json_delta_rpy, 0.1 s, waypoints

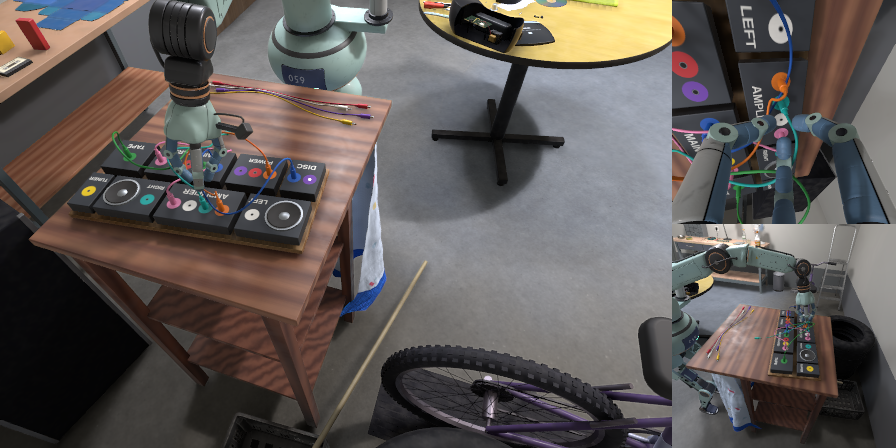R 714 47 981, 24 -12 -96, 86 -44 27, 21, tips 0 -18 147, 17 10 147, -16 9 147. Base. Camera 1146 456 1478, -60 -21 -77, -27 96 -5

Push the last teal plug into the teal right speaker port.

{"arm": {"position": {"x": -19.2, "y": -5.4, "z": 60.0}, "rotation": {"roll": -0.5, "pitch": -0.2, "yaw": 0.2}, "thumb": {"thumb_x": 0.0, "thumb_y": 0.1, "thumb_z": 0.0}, "index": {"index_x": 0.2, "index_y": 0.1, "index_z": -0.7}, "middle": {"middle_x": 0.2, "middle_y": 0.1, "middle_z": 0.0}}}
